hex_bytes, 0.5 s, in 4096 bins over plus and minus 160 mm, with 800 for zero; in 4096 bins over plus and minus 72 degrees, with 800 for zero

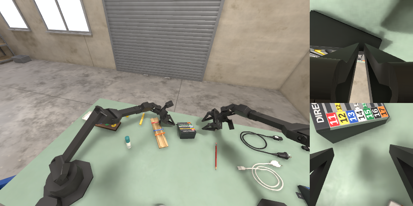R 315 595 516, -56 81 15, 28 2 96, 66. L 132 640 565, 77 60 -20, -3 35 93, 6. Camera 680, 0 63 78, 100 0 0

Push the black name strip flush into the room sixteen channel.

8008008008008008000007CC7FE8427FA7FD801FFF
